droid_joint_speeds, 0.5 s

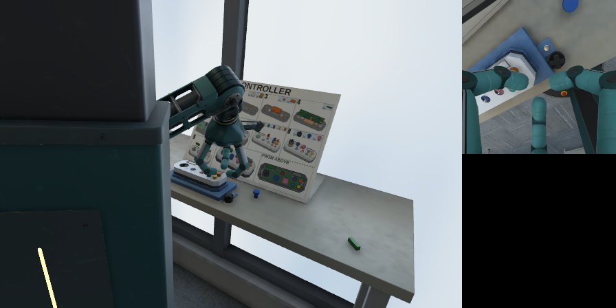R joints 78 -12 130 38 -94 128, 206 -224 66, 6 0 -100, -97 25 -6, 28, tips 0 -23 136, 19 11 136, -19 11 136. Torso joints 660. Base. Camera -400 -141 376, 91 -15 -38, -14 -99 6

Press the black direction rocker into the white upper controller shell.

[0.03, -0.03, -0.17, -0.19, 0.27, 0.08, 0.78, 0.000, 0.000, 0.000, 0.000, 0.000, 0.000, 0.000, 0.000, 0.000, 0.000, 0.000, 0.000, 0.000]
